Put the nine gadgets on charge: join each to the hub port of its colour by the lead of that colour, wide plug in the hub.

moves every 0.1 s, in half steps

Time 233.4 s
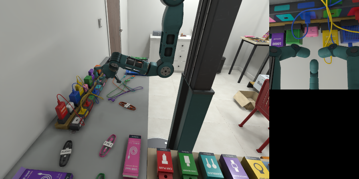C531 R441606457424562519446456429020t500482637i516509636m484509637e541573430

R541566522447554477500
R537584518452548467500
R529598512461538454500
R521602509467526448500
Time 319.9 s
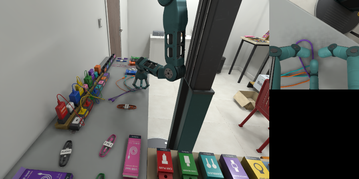C531 R514639484500600500489500401019t500482637i516509637m485509636e551571414

R500522506
R500522502
R500518500
R500510500t500503500i497498500m502499500
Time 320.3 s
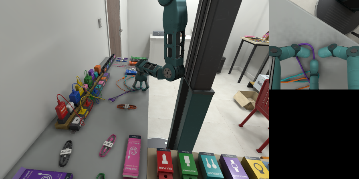C531 R514643485500600500489500401019t500482637i516509637m485509635e550571415

R500506500t500505500i495497500m503498501
R502506500500500500500t500505500
Rt500505500i495497500m498501502
Rt500505500i495497500
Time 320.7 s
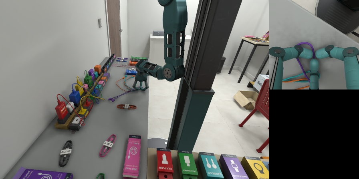C531 R514643485499600500489500401009t500488637i510506637m487508635e550571415

hold
Rt500505500i495497500
Rt500505500i495497500m498501502
Rt500505500
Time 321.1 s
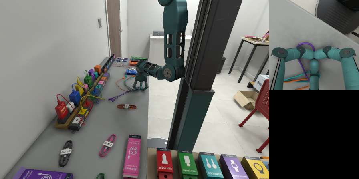C531 R514643485500600500489500401005t500492638i507504638m486508635e550571415

Rt500502498i498499498m499500501
Rt500505496i494496495m504498499
Rt500508494i490494492m508495496
Rt500510493i487493490m510494494
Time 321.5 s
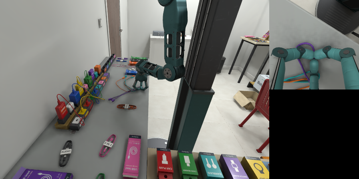C531 R514643485500600500489500401004t500492637i507504637m487507635e550571415

hold
R500504498
Rm503498498
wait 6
R498492498
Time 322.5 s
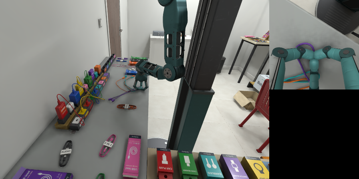C531 R514643485500600500489500401000t500492637i507504637m492505632e550571415

R498478498
R500468500
R502466502t500510493
R504450506
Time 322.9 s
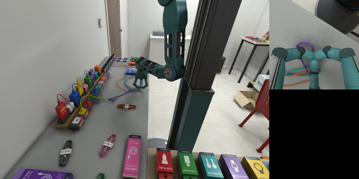C531 R514638485500600500489500401000t500492637i507504638m492505632e550571414

R502432508
R502422508
R502420508
R502420508
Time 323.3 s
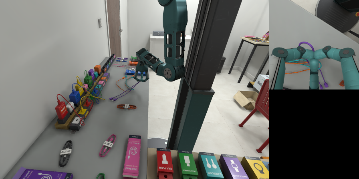C531 R515623486500600500489500401000t500492638i507504638m492505633e550571414

R503420510502502496500
R503422512504502492500
R501422514505502488500
R501424518505504484500
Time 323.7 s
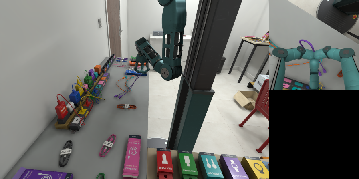C531 R516606489505600503488503401000t500492638i507504638m492505633e547572419

R499426524507506478500
R500430534508506473500
R500432540510508471500
R500434542510508471500
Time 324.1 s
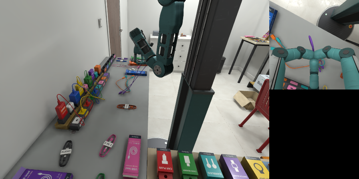C531 R516592495522597508484512402000t500492638i507504638m492505633e538573431

R500436542508508473500
R500444538507508478500
R500452532505508484500
R499464524503508488500
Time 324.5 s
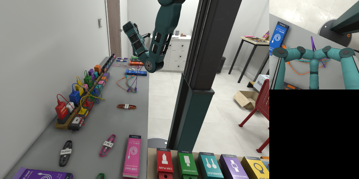C531 R517580503537592511481520404000t500492638i507504638m492505633e527572442

R501474518
R501488510502502496500
hold
hold
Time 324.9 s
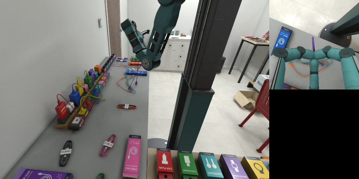C531 R517576506541590512480521404000t500492638i507504638m492505633e524571445

R500500498
hold
hold
hold
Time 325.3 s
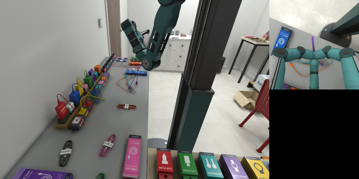C531 R517576505541590512480521404000t500492638i507504638m492505633e524571445

R498490502510502503500
R496478502520506507500
R496470500524508507500
R494464500520508505500
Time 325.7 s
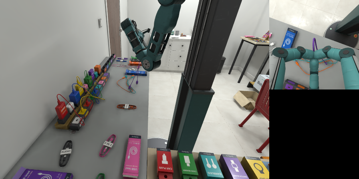C531 R516573506538590520476531408000t500492638i507504638m492505633e525571444

R490456503516510503500
R488448509514514503500
R487446517516514501500
R487450523516514501500
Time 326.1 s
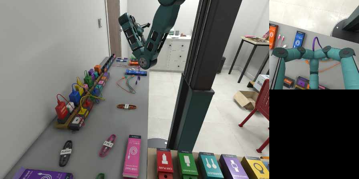C531 R514562508538588528467541415000t500492638i507504638m492505633e519569448

R491458525514514499500
R493468524512512499500
R495476522510510499500
R497482518506510500500
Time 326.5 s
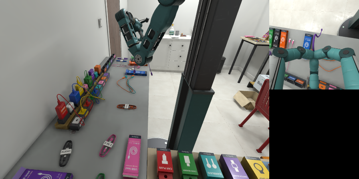C531 R513555513541585532460548422000t500492638i507504638m492505633e513566453

hold
hold
hold
hold
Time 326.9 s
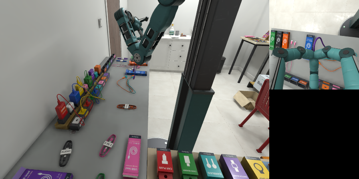C531 R512554514542585531458549423000t500492638i507504638m492505633e512565454

hold
hold
hold
hold
